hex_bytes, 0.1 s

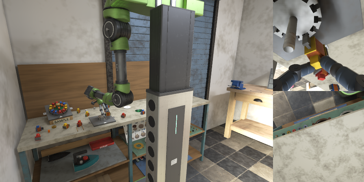R 409 267 1368, 0 100 0, -96 0 -27, 126, tips 0 -75 146, 12 74 147, -12 74 147. L -249 446 1162, 43 90 13, 3 -16 99, 38, tips 0 10 144, 12 -79 140, -12 -12 145. Base. Camera 519, 0 23 97, 100 1 0

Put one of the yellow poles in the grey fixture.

80080080080080080000080080080080080080080080080080B801816800800800D08800800800800800800800800800800800800
